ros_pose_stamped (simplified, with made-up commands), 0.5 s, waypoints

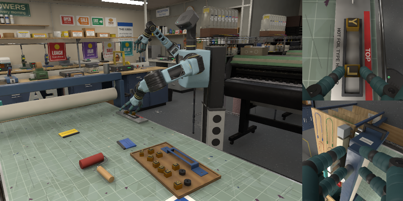R 420 -403 454, 52 -24 -82, -63 54 -56, 18, tips 19 -17 131, 19 17 131, -19 17 131, -19 -17 131. L 452 -1 61, 37 -46 -81, -79 -62 0, 112, tips 19 92 115, 19 -92 115, -19 -19 132, -19 18 132. Base. Camera 318 1440 514, 0 -97 -26, -100 1 -3
right_pose: {position: {x: 0.4202, y: -0.4027, z: 0.4542}, orientation: {x: -0.420, y: 0.856, z: -0.233, w: 0.190}}
right_gripper: {position: 0.0182}
right_thumb: {thumb_x: 0.0186, thumb_y: -0.0172, thumb_z: 0.1313}
right_index: {index_x: 0.0186, index_y: 0.0172, index_z: 0.1311}
right_middle: {middle_x: -0.0186, middle_y: 0.0172, middle_z: 0.1311}
right_ring: {ring_x: -0.0186, ring_y: -0.0165, ring_z: 0.1308}
left_pose: {position: {x: 0.4520, y: -0.0006, z: 0.0608}, orientation: {x: 0.856, y: -0.416, z: 0.278, w: 0.132}}
left_gripper: {position: 0.1117}
left_thumb: {thumb_x: 0.0186, thumb_y: 0.0921, thumb_z: 0.1152}
left_index: {index_x: 0.0186, index_y: -0.0921, index_z: 0.1153}
left_middle: {middle_x: -0.0186, middle_y: -0.0187, middle_z: 0.1316}
left_ring: {ring_x: -0.0186, ring_y: 0.0182, ring_z: 0.1316}
base: {forward: 0.0000, left: 0.0000, turn_left: 0.000}

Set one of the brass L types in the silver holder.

right_pose: {position: {x: 0.4202, y: -0.4029, z: 0.4541}, orientation: {x: -0.420, y: 0.856, z: -0.234, w: 0.190}}
right_gripper: {position: 0.0181}
right_thumb: {thumb_x: 0.0186, thumb_y: -0.0174, thumb_z: 0.1306}
right_index: {index_x: 0.0186, index_y: 0.0171, index_z: 0.1318}
right_middle: {middle_x: -0.0186, middle_y: 0.0171, middle_z: 0.1318}
right_ring: {ring_x: -0.0186, ring_y: -0.0157, ring_z: 0.1302}
left_pose: {position: {x: 0.4533, y: -0.0020, z: 0.0540}, orientation: {x: 0.855, y: -0.418, z: 0.275, w: 0.137}}
left_thumb: {thumb_x: 0.0186, thumb_y: 0.0925, thumb_z: 0.1155}
left_index: {index_x: 0.0186, index_y: -0.0921, index_z: 0.1146}
left_middle: {middle_x: -0.0186, middle_y: -0.0069, middle_z: 0.1277}
left_ring: {ring_x: -0.0186, ring_y: 0.0074, ring_z: 0.1278}
base: {forward: 0.0001, left: -0.0001, turn_left: 0.000}
